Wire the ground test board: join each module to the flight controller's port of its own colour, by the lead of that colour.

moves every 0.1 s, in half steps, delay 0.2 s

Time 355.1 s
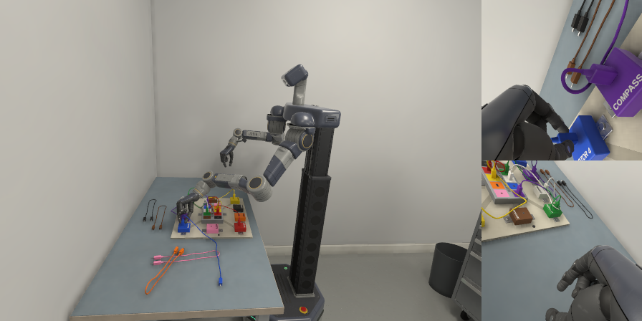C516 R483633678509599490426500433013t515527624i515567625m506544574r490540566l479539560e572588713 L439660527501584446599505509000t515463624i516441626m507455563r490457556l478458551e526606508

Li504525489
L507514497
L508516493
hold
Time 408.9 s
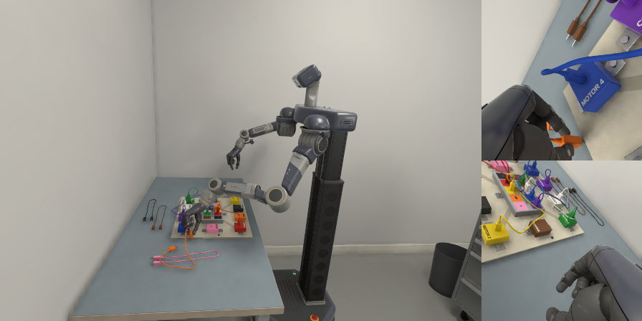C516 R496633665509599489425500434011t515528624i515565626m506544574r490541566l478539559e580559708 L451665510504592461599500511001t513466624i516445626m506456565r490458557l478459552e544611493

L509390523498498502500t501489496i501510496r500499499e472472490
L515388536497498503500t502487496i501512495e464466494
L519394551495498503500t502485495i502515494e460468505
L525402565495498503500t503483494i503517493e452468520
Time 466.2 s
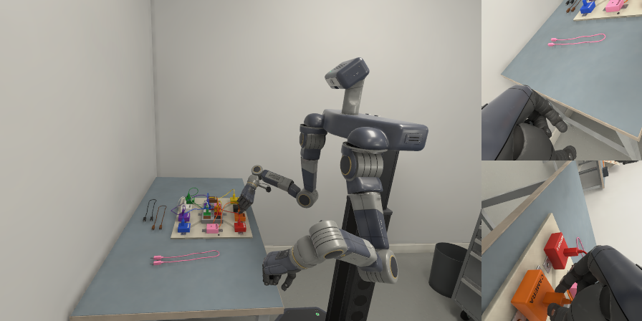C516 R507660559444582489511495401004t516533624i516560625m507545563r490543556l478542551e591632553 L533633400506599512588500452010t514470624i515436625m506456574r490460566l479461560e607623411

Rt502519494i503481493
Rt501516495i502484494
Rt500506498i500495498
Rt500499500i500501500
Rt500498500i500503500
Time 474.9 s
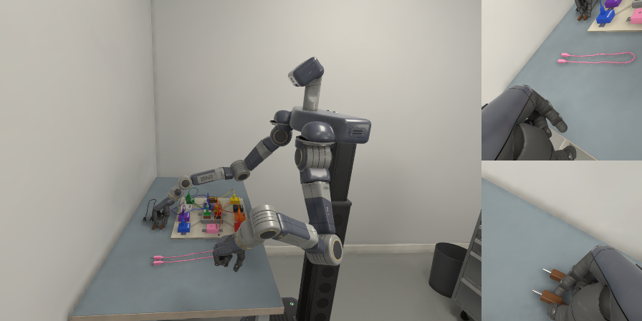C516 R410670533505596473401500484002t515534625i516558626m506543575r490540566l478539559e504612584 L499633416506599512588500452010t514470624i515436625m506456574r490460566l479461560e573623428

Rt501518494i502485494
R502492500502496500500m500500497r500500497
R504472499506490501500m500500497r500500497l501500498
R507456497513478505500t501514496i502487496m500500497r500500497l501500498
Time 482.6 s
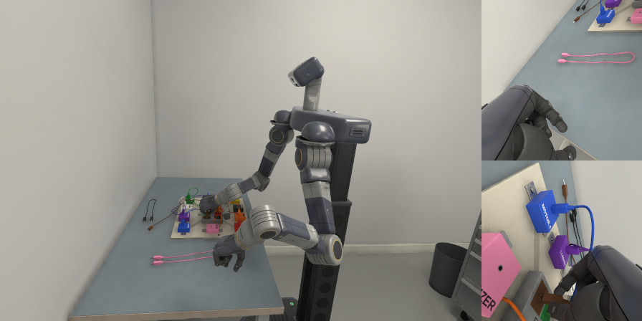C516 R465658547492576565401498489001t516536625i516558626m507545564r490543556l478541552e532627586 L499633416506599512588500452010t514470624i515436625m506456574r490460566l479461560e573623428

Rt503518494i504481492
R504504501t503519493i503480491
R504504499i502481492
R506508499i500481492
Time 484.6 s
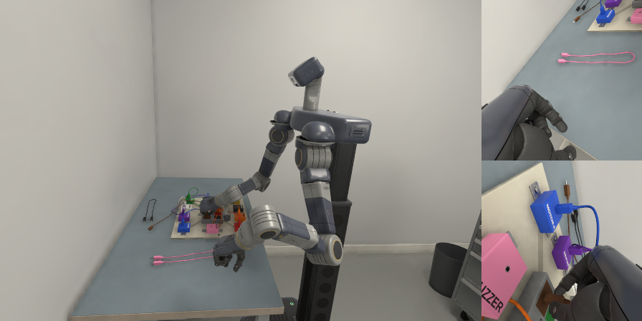C516 R465660547491576565401498489000t514536624i516557626m507545562r490543556l478541551e533627586 L499633416506599512588500452010t514470624i515436625m506456574r490460566l479461560e573623428

hold
Rt506520493i504478491
Rt506522492i504477490
R507512504
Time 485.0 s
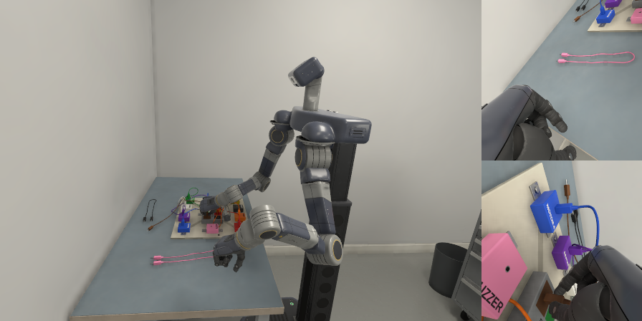C516 R465660547491576565401498489000t514536624i516557626m507545562r490543556l478541551e533627586 L499633416506599512588500452010t514470624i515436625m506456574r490460566l479461560e573623428

R507516504t506522491i504476489
hold
Rt503523490i503476489
hold
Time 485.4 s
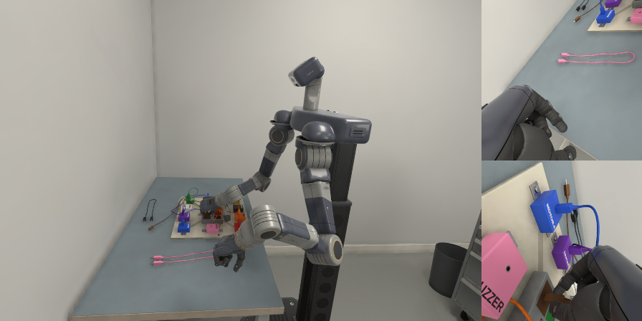C516 R465660547491576565401497489000t514537624i517558626m507545562r490543556l478541551e534627586 L499633416506599512588500452010t514470624i515436625m506456574r490460566l479461560e573623428

hold
Rt505521491
R505512503
hold
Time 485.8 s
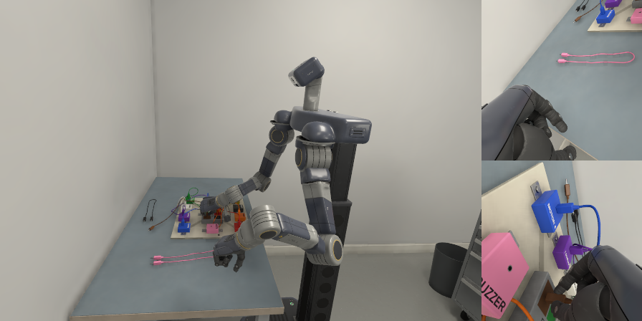C516 R465660547491576565401497489000t513538624i517559626m507545562r490543556l478541551e534627586 L499633416506599512588500452010t514470624i515436625m506456574r490460566l479461560e573623428

hold
hold
hold
hold
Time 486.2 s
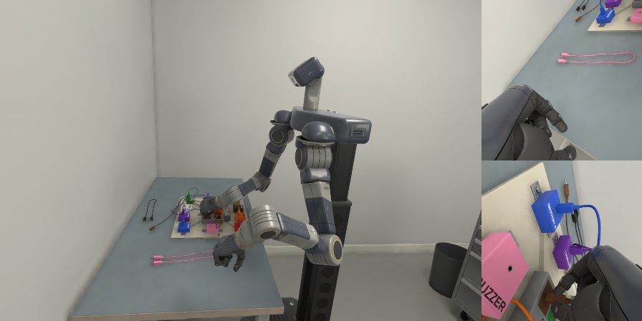C516 R465660547491576565401497489000t513538624i517558626m507545562r490543556l478541551e534627586 L499633416506599512588500452010t514470624i515436625m506456574r490460566l479461560e573623428

hold
hold
Rt506521492
R505510503
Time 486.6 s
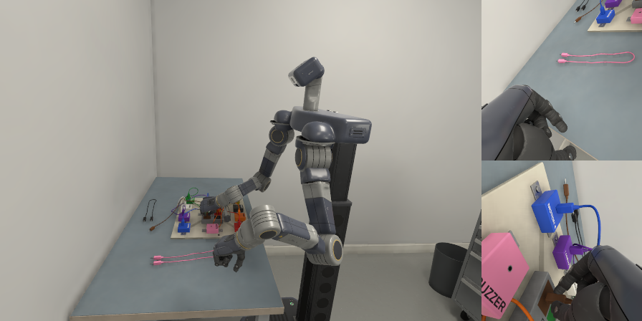C516 R465660547491576565401497489000t513538624i517558626m507545562r490543556l478541551e534627586 L499633416506599512588500452010t514470624i515436625m506456574r490460566l479461560e573623428

R503504503
R502496500
R502494500
R502496500
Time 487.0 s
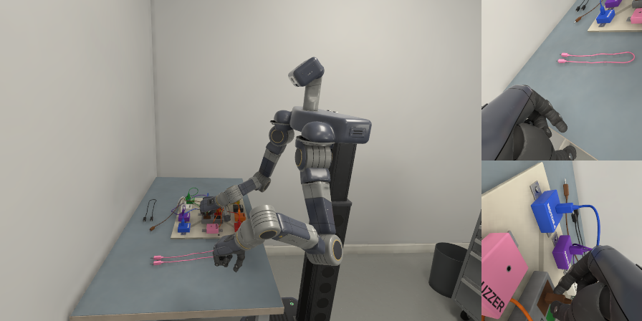C516 R465660547491576564401498489000t514537624i517558626m507545562r490543556l478541551e534627586 L499633416506599512588500452010t514470624i515436625m506456574r490460566l479461560e573623428

R502496500
hold
hold
hold
Ri503477490
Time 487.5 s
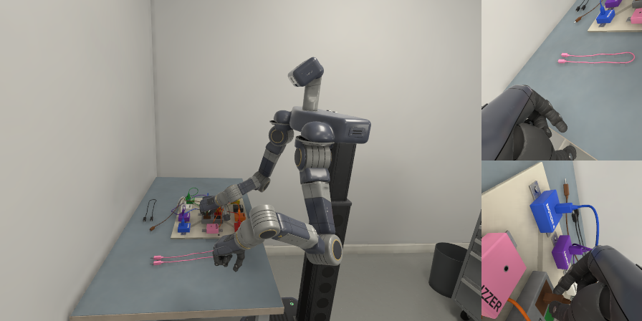C516 R465660547492576564401499489000t515537624i517558626m507545562r490543556l478541551e533627585 L499633416506599512588500452010t514470624i515436625m506456574r490460566l479461560e573623428

Rt502511497i501489496
Rt500499500i501500500
Rt500499500i501502500
Rt500497500i500503500
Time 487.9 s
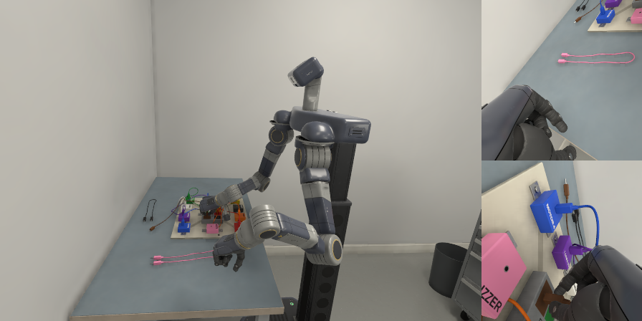C516 R465660547492576564401499489000t515536624i516558626m507545562r490543556l478541551e533627585 L499633416506599512588500452010t514470624i515436625m506456574r490460566l479461560e573623428

Rt500497500i500503500
Rt500494500i499505500m500499503r500499502l500499502
Rm500499506r500498504l500499503
Rt500497500r500498507l501498506
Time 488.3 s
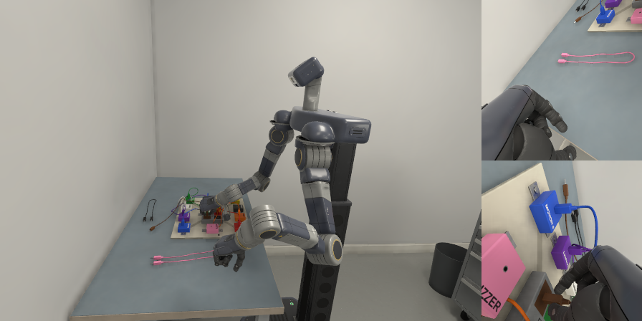C516 R465659547492576564401499489005t515533625i517561626m507545562r490543556l478541551e533627585 L499633416506599512588500452010t514470624i515436625m506456574r490460566l479461560e573623428

Rm499501505l500500504
Ri499500500m499501504l500500502
R503492497r500500502l500500502
R505480487m500500502r500500502
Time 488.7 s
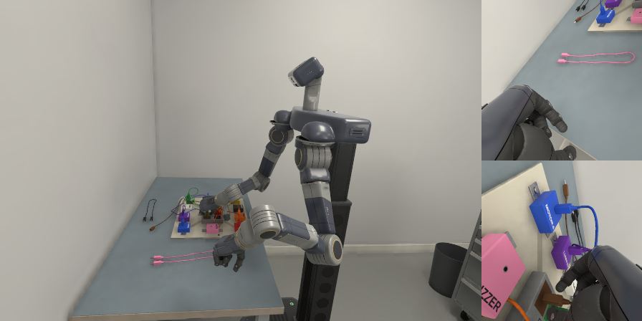C516 R465659547492576564401499489011t515529625i516565626m507544569r490541562l478540556e533627585 L499633416506599512588500452010t514470624i515436625m506456574r490460566l479461560e573623428

R511466480m500500502r500500502
R516454475i500499499l501500502e468492489
R506440481496502499500m500500502r500499501e457488489
R487428493492504498500e453484492
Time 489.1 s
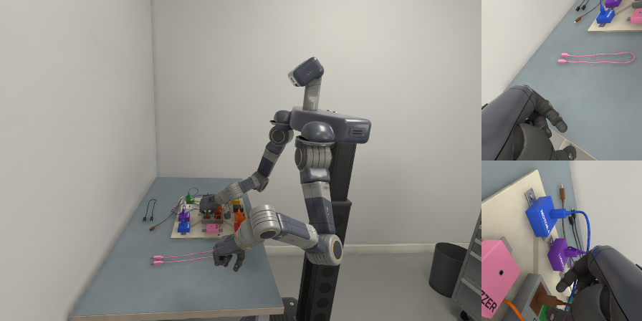C516 R466656544492576564401499489011t515529625i515566626m506544571r490541565l478540558e530626584 L499633416506599512588500452010t514470624i515436625m506456574r490460566l479461560e573623428

R457422499480508498500m500499501e444476492
R424424500466514498500m500499501l500499500e435466490
R400438498455518498500e437464490
R388458498449520499500e447468490
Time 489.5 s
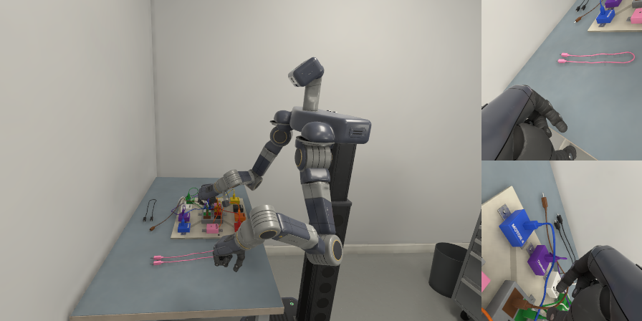C516 R465642541494579561400499491011t515529625i516565625m506544574r490540566l479540559e520623582 L499633416506599512588500452010t514470624i515436625m506456574r490460566l479461560e573623428

R384480497444522502500e462474494
R384500499443524506500e474480496
R387522500445522508500e484488497
R394542499448520511500e493496494
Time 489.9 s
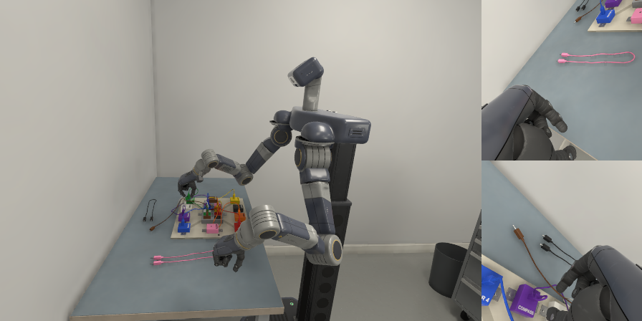C516 R439631538502597525400500508010t515529625i516565625m506543574r490540566l478539559e508615579 L499633416506599512588500452010t514470624i515436625m506456574r490460566l479461560e573623428

R406564500455520510500
R422586501463516510500
R448592503475512509500
R476584505486508507500
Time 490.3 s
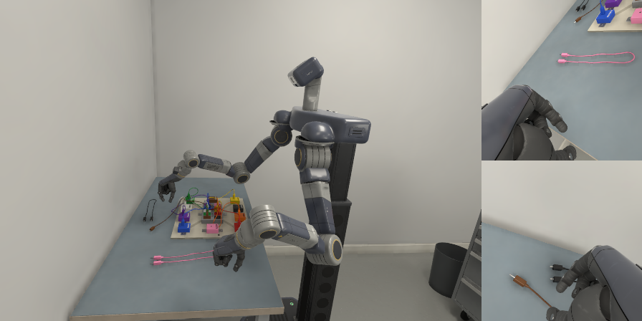C516 R415639535498599486403501524010t515529625i516565625m506543574r490540566l478539559e505613578 L499633416506599512588500452010t514470624i515436625m506456574r490460566l479461560e573623428

R493558505
R502528502
R503506503
hold
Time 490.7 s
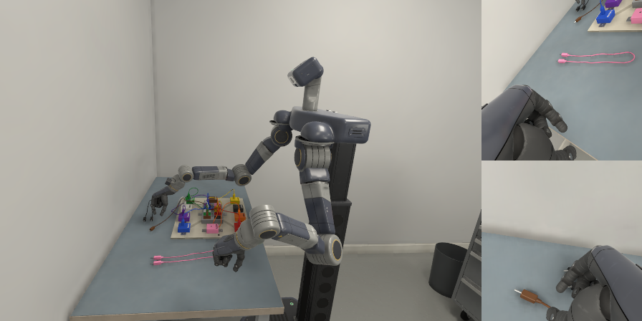C516 R407656535493596474404501529010t515529625i516565625m506543574r490540566l478539559e507615576 L499633416506599512588500452010t514470624i515436625m506456574r490460566l479461560e573623428

hold
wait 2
R502500502
hold
hold
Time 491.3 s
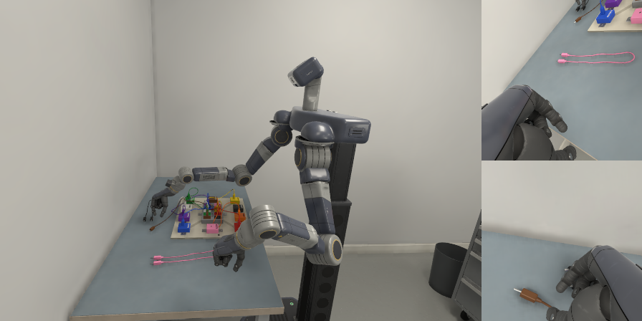C516 R407657535492596474404500529010t515529625i516565625m506543574r490540566l478539559e507616576 L499633416506599512588500452010t514470624i515436625m506456574r490460566l479461560e573623428

R500500500
R495508493
R489518483
R486528479
R486536479
R489538483
